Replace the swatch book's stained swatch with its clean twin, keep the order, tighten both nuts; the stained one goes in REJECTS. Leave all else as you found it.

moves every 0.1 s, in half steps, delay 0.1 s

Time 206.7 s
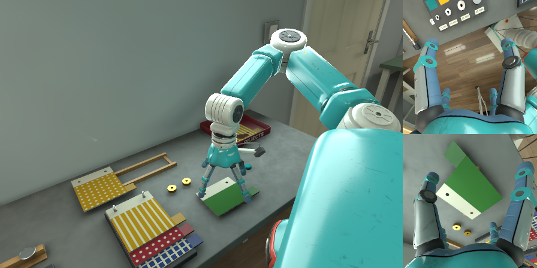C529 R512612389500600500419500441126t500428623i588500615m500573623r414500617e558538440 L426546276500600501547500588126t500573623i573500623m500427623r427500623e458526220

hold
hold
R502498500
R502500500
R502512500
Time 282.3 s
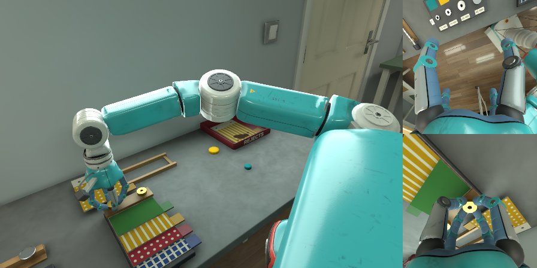C529 R441613372500600500448500585019t500484623i516500622m500516623r484500623e509552394 L426546276500600500547500588126t500573623i573500623m500427623r427500623e458526220

R500496498498608500500
R500496500500606500500e502492494
R502496500500606500500
R500496500500608500500
R500496500500600500500e500492492
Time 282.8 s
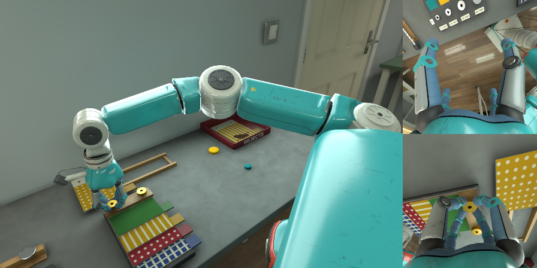C529 R441613372500600500544500590019t500484623i516500623m500516623r484500623e510549393 L426546276500600501547500588126t500573623i573500623m500427623r427500623e458526220

R502496500500562500500i483499491r520499488
hold
R502496500500504500500i482499491r519499489
hold
Ri482499491r519499489
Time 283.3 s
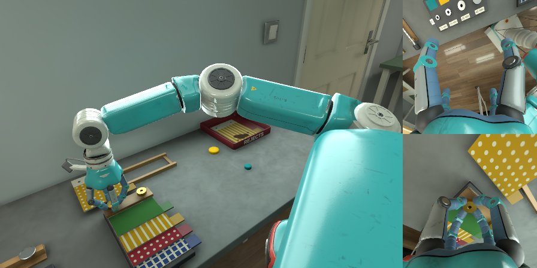C529 R441613372500600500581500559019t500484623i516500623m500516623r484500623e510548392 L426546276500600501547500588126t500573623i573500623m500427623r427500623e458526220

R502496500500498500500t500510495i486499494m500485493r515499492
R502496500500490500500t500504499i495500498m500495498r505500498
R502496500500476500500t500499500i501500500m500501500r499500500
R502496500500442500500t500498500i502500500m500502500r498500500
R502498500500410500500t500497500i503500500m500503500r497500500e498506502
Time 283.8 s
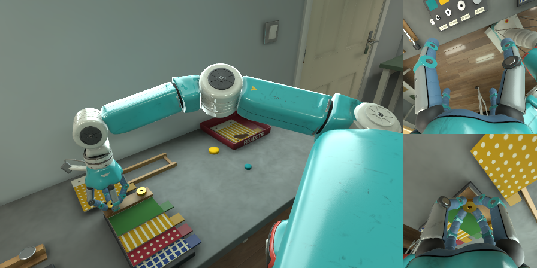C529 R441612372500600500572500570022t500482623i518500623m500517623r483500623e510549393 L426546276500600501547500588126t500573623i573500623m500427623r427500623e458526220

R500498500500396500500t500497500i503500500m500503500
R502496498502392502500r498500500
R502498498500392502500t500499499
R502498500500392500500m500502500r498500500e500504502
R502496500502392500500i501500500
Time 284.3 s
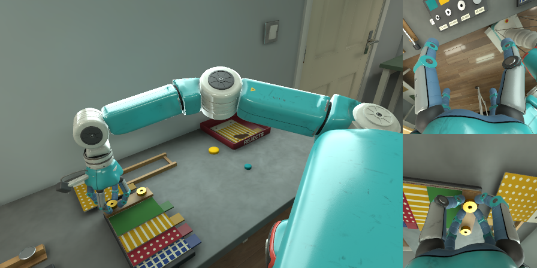C529 R441612372500600500491500600028t500479623i521500623m500520623r480500623e510551394 L426546276500600501547500588126t500573623i573500623m500427623r427500623e458526220

R502494498502392500500
R502498500500392500500t500499501
R502498500500392500500
R502498500500392500500e500504502
R500496498502392500500
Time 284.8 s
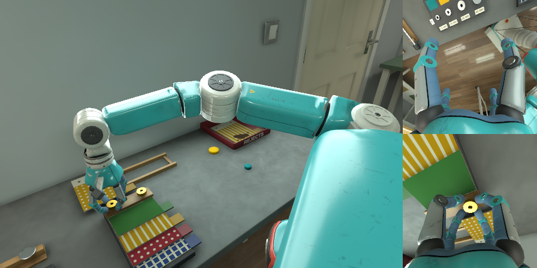C529 R441613372500600500410500544030t500478623i522500623m500522623r478500623e509553395 L426546276500600501547500588126t500573623i573500623m500427623r427500623e458526220

R500496498502392500500
R502498498500392500500
R502498500500392500500e500504502
R502496500500392500500
R502496498502392500500
